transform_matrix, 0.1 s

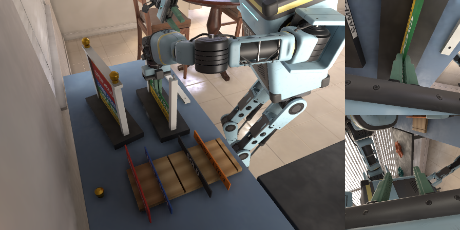R 420 -41 345, -42 82 -40, 26 -31 -91, 44. L 524 82 110, -4 14 -99, -96 -29 0, 4. Base. Camera 564 902 761, -9 -71 -70, -99 12 0
right matrix: 0.871 0.260 -0.417 0.420 0.484 -0.313 0.817 -0.041 0.082 -0.913 -0.399 0.345; gripper: 0.044
left matrix: 0.284 -0.958 -0.037 0.524 -0.947 -0.287 0.142 0.082 -0.147 -0.005 -0.989 0.110; gripper: 0.004
base: 0.000 0.000 0.000

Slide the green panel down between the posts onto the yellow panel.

right matrix: 0.871 0.262 -0.417 0.420 0.485 -0.312 0.817 -0.041 0.083 -0.913 -0.399 0.345
left matrix: 0.286 -0.958 -0.037 0.523 -0.947 -0.288 0.140 0.082 -0.145 -0.005 -0.989 0.103; gripper: 0.000
